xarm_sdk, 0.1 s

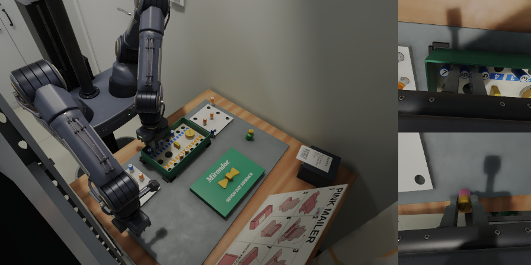R 607 -271 57, 0 0 -100, 100 0 0, 20. L 424 -18 54, 0 0 -100, 0 100 0, 15. Base. Camera 902 -371 784, -41 53 -75, 77 64 3
right.set_servo_cartesian([606.6, -270.6, 57.1, 179.8, 0.1, 90.1])
right.set_gripper_position(157)
left.set_servo_cartesian([424.4, -17.5, 54.0, -180.0, 0.2, 180.0])
left.set_gripper_position(115)
base.move(0.0, 0.0, 0.0)

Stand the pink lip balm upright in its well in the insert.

right.set_servo_cartesian([606.3, -269.9, 86.7, 179.8, 0.1, 90.4])
right.set_gripper_position(137)
left.set_servo_cartesian([424.2, -17.6, 55.4, -179.9, 0.3, 180.0])
left.set_gripper_position(231)
